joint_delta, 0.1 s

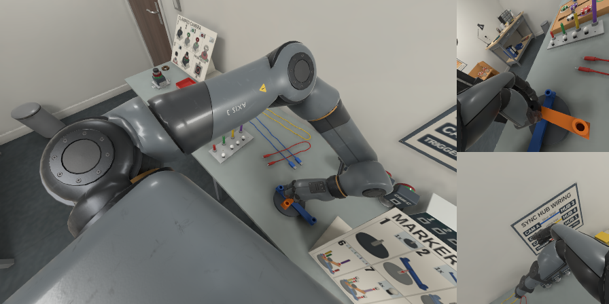R joints 6 68 38 127 -108 78 -83, 495 -275 500, 59 67 -45, 70 -70 -12, 96, tips 17 -13 122, 29 106 123, 6 107 125, -18 107 121. L joints 102 6 -118 69 -53 88 11, 391 -48 86, 1 2 -100, 56 -83 -1, 22, tips 17 -25 123, 25 -62 124, 6 -65 124, -13 -42 56. Torso joints 746. Base. Head 37 57. Camera 106 43 636, 43 33 -84, 61 -79 0

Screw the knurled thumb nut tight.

R499499501500500500499500 L501501503500502497505486t500492499i500504499m500505499r500499500 B500500500
